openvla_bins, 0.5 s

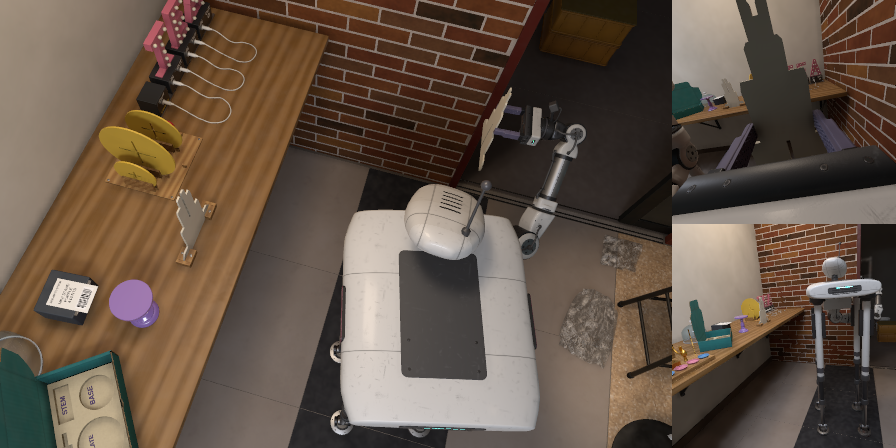R 494 -316 1636, -98 -20 4, 20 -89 42, 77. Base. Camera 2317, 5 -43 -90

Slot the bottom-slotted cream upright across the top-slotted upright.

130 113 97 128 128 128 156 128 128 128
